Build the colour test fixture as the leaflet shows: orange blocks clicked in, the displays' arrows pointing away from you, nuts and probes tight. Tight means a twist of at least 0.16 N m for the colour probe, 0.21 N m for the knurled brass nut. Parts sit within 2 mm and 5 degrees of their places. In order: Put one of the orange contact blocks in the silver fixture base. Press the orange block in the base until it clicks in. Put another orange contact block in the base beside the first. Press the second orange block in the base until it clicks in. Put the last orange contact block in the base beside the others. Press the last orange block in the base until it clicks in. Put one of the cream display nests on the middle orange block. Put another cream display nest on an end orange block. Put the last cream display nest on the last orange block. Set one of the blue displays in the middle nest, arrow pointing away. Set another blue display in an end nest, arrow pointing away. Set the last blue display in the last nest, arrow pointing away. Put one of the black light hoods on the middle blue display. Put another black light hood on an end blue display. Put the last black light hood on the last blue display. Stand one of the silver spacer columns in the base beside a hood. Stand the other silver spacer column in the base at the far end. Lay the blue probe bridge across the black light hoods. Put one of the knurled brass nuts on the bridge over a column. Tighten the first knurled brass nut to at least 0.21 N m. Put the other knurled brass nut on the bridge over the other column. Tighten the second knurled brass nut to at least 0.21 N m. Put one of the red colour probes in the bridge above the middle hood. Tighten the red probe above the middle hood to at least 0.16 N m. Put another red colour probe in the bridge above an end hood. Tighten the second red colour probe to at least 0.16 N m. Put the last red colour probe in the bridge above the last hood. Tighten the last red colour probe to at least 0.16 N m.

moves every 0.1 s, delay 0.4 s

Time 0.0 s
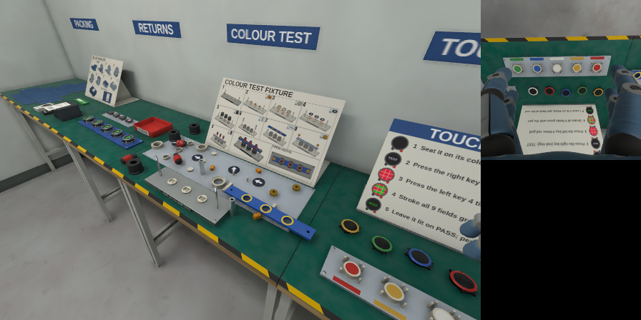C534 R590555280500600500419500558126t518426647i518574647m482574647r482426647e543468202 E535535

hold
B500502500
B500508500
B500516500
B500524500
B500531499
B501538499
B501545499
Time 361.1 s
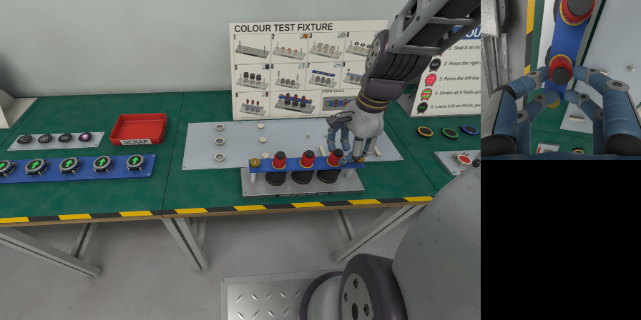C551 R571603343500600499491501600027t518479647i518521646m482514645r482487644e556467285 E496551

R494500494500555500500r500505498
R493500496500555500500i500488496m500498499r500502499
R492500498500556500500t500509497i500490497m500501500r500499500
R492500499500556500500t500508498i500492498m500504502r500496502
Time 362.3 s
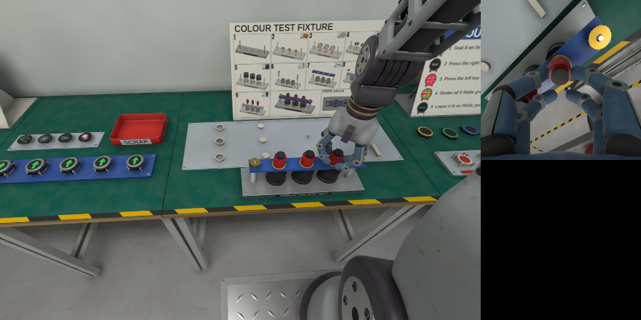C551 R564603339500600500574500433027t518478647i518521647m482515645r482486645e553466282 E496551

R502501495500468500500t500499500i500501500r500499500
R503500492500447500500t500499500i500501500m500502500r500498500
R505500493500442500500t500497500i500503500m500504500r500497500
R507500494500442500500t500495500i500503500m500504501r500496500
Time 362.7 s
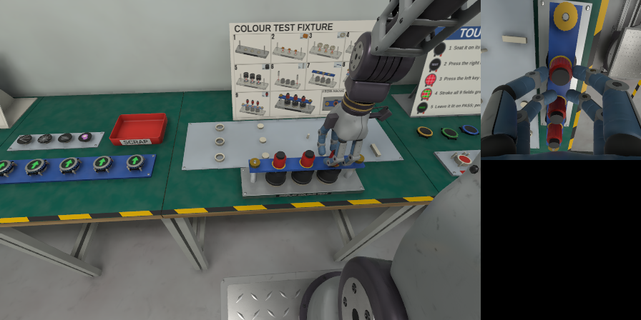C551 R562603342500600500519500402030t518477647i518523647m482514645r482486645e553466284 E496551

R508500496500442500500t500497500i500502500m500506501r500494501
R508500498500442500500t500500499m500506501r500493501
R508500499500442500500m500505501r500493501
R508500501500442500500m500504501
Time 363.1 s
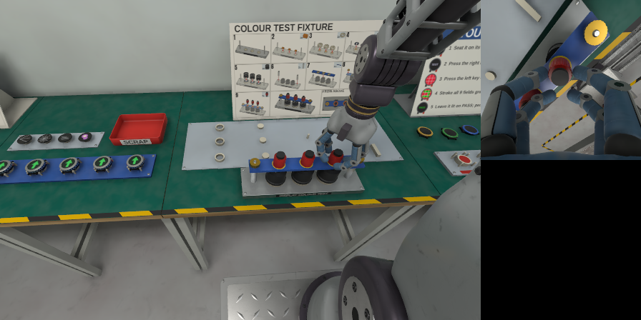C551 R564604339500600500579500439033t518475647i518524647m482517645r482484645e553466282 E496551

R509500503500442499500t500501500
R508500505500442499500
R506500507499442500500
R504500508499442500500
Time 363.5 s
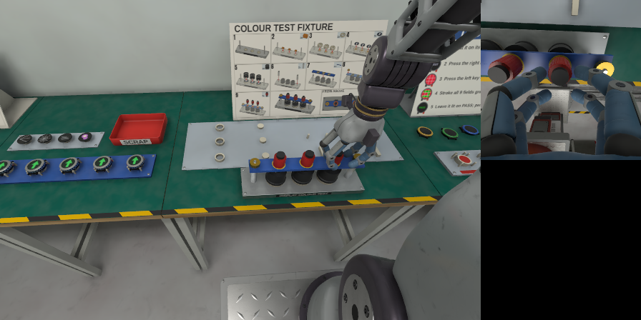C551 R568604338500600500595500532036t518474646i518525647m482524646r482476646e555466282 E496551

R503500508500443500500
R501500508500443500500
R499500509500442500500
R497500509500442500500
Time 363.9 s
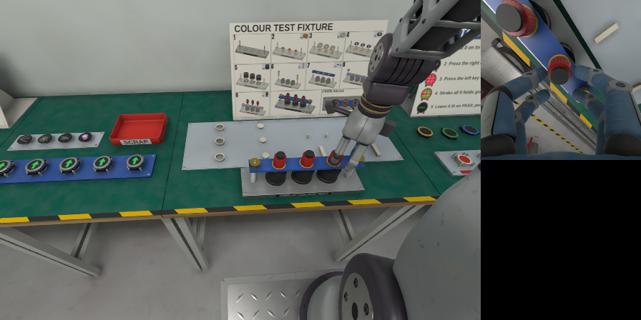C551 R571604340500600499546500589035t518475646i518525647m482525646r482476646e555466283 E496551

R495500507500442500500t500501500i500499500m500499500
R493500506500442500500t500505500i500495500m500496500r500504500
R493500505500445500500
R496500503500464500500t500505500i500495500m500496500
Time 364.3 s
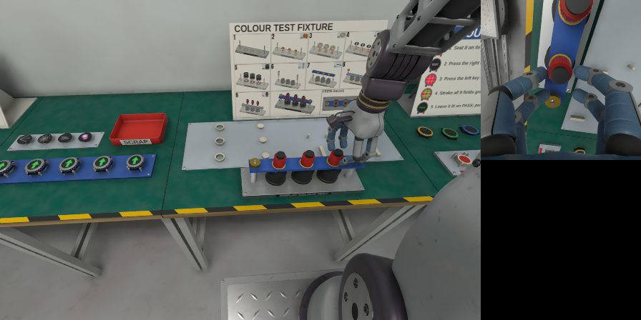C551 R571603344500600500462500592035t518475646i518525647m482525646r482476646e556467286 E496551

R498500501500486500500t500501500i500498499m500499500r500501500
Rt500504498i500492497m500495498r500505498
Rt500507497i500487496m500490497r500509497
R501500499500503500500t500511496i500484494m500487495r500513495
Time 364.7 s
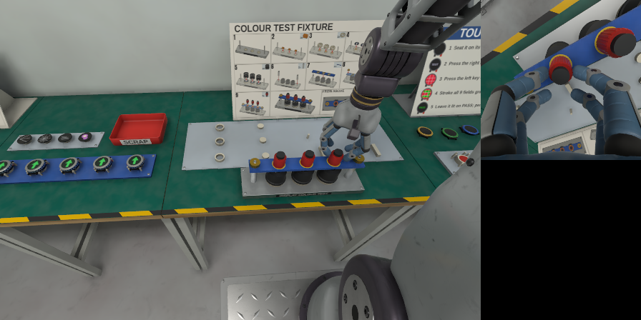C551 R568604347500600500405500532029t518478647i518523647m482521646r482479646e555468287 E496551

R503500498500520500500t500516494i500476491m500482493r500518493
R505500497500539500500t500517493i500474489m500485493r500515493
R506499496500548500500t501519493i500472489m500488495r500512495
R506499494500550500500r500510496
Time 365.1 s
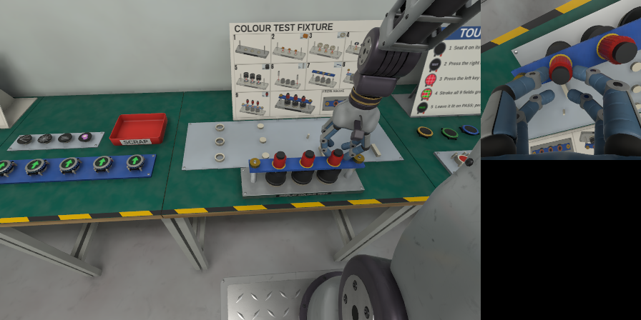C551 R568604347500600500405500531027t518479646i518522646m482513644r482487643e555468288 E496551

R504500493500550500500
R503500493500550500500
R501500493500550500500
R500500493500550500500
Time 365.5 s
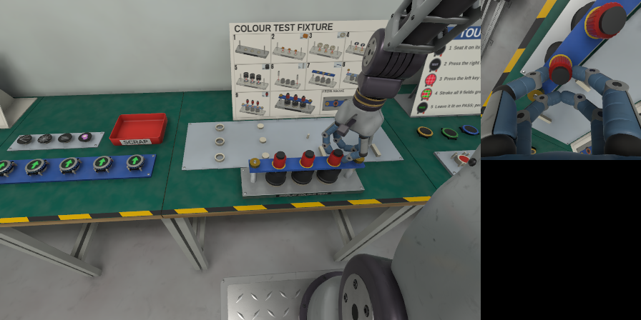C551 R570604345500600500444500583025t518480646i518521646m482505641r482494641e556467286 E496551

R499500493500548500500
R498500494500545500500
R497500495500543500500
R496500496501542500500
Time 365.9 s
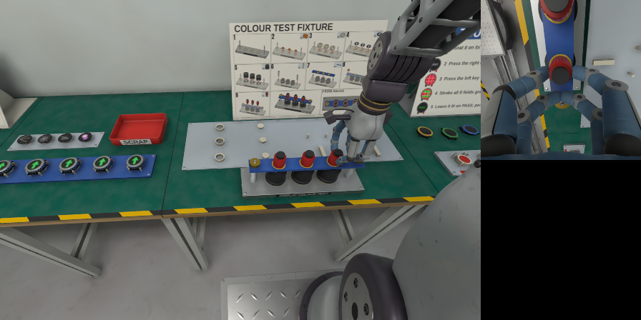C551 R571604342500600500507500600025t519480646i518520646m482506641r482494641e556467285 E496551

R495500496501542500500
R495500497500543500500
R494500498500543500500
R494500499500543500500
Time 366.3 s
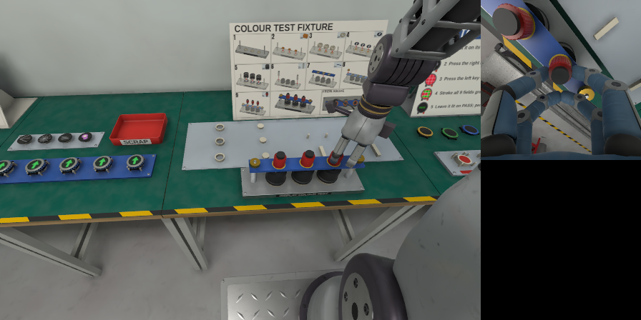C551 R570604339500600499567500574025t518479647i518520646m482506641r482494641e555466283 E496551

R493500502501543500500
R493500505501544499500
R494500504500544500500
R495499506501541500500
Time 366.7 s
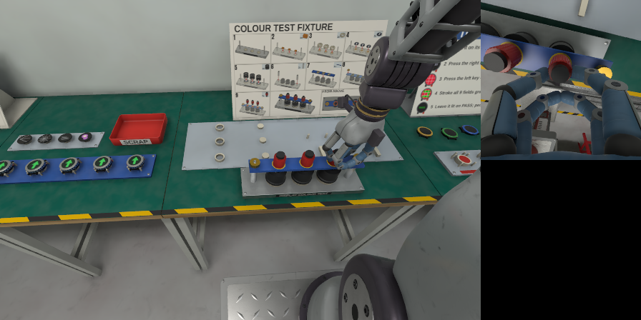C551 R568604337500600499598500520025t517480646i518520646m482506641r482494641e554466282 E496551

R498499506501527500500
R501500507501511500500
hold
hold
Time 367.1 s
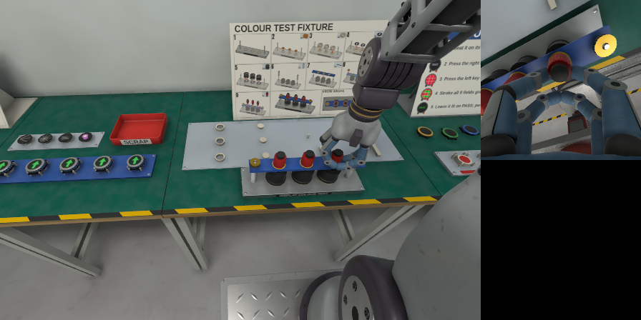C551 R564604337500600499591500458024t516479647i518519646m482506641r482494641e553466281 E496551

R503499507501501499500t501511497i500486495m500494498r500505498
R503498507t500501500i500499500m500499500r500501500
Rt500499500i500501500m500501500r500499500
R503498506
R501498502t501501499i500499499m500501499r500499499
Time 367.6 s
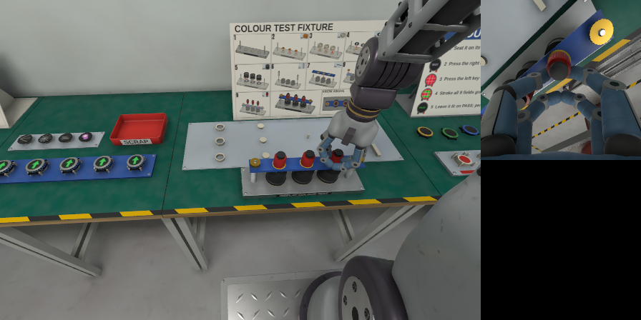C551 R563604337500600499583500444022t516480646i518518646m482506641r482494641e553466281 E496551

R500497500t501501499r500499500
R500495500t501498499i500502499m500504500r500496500
R500492500t501500499i500500499m500506502r500494502
R500484500t501496500i500504500m500511503r500489503
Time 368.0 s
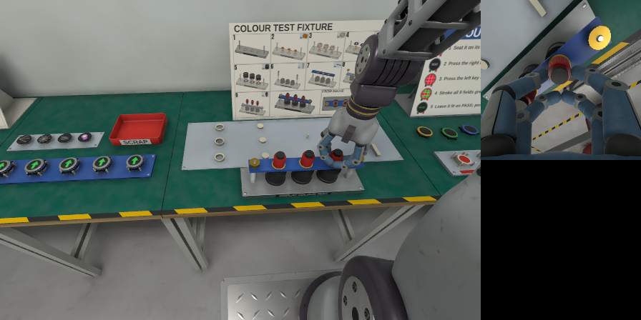C551 R564603339500600499582499443029t515477647i518521647m482507642r482493642e553466281 E496551

R500475500t501494500i500507500m500515504r500485504
R499466500t501490500i500510500m500518503r500483503
R496462499t501489500i500512500m500518502r500483502
R486461497t501491500i500510500m500514501r500486501
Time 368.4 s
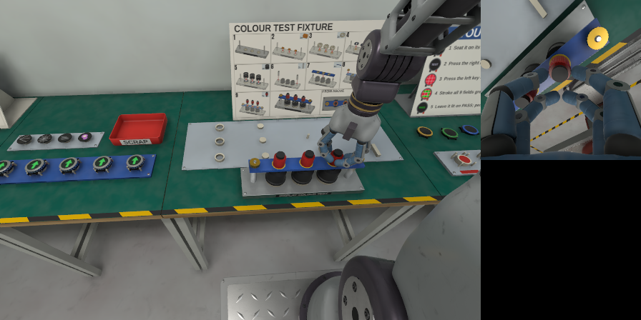C551 R564600339500600499582499443030t517476646i518522646m482511642r482488642e552465277 E496551

R475465496m500509501r500490501
R470472496t500499500
R472479496
R479486497m500501500
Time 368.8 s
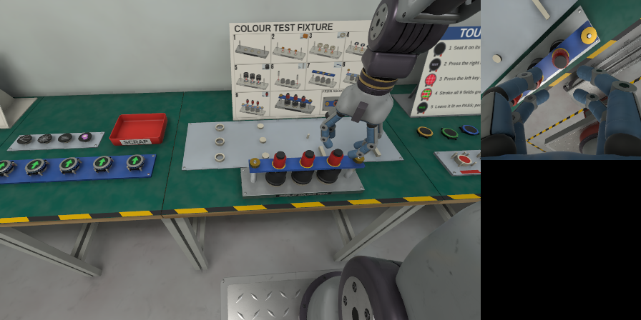C551 R563585338501600500582499443052t518465646i518533646m482531646r482470646e550462264 E496551

R487492498
R494497499
R498499500
hold
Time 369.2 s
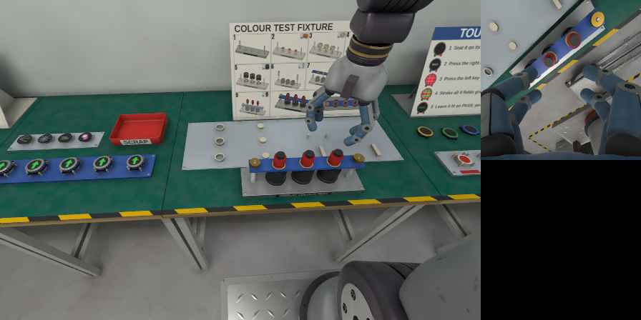C551 R551574337501600500582499443059t518462646i518537646m482537647r482462647e548462255 E496551

R500500500
hold
hold
hold
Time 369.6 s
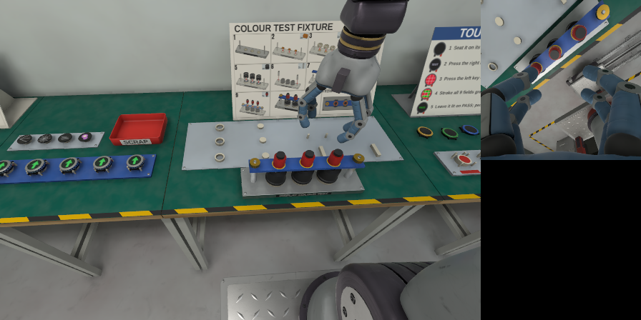C551 R548572336501600500582499443059t518462646i518537646m482538647r482462647e548462255 E496551

hold
hold
hold
hold
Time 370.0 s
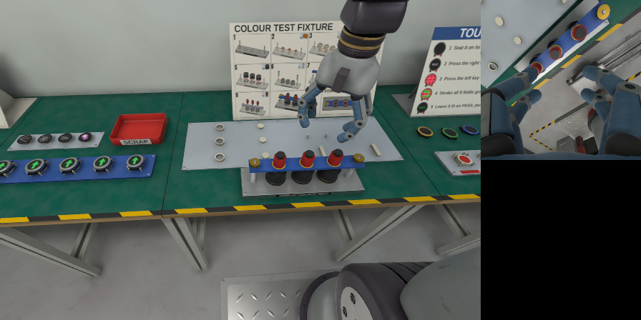C551 R548572336501600499582499443059t518462646i518537646m482538647r482462647e548462255 E496551

hold
hold
hold
hold
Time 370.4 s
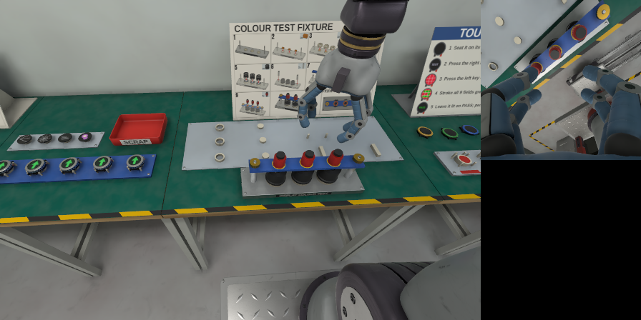C551 R548572336501600499582499443059t518462646i518537646m482538647r482462647e548462255 E496551

done
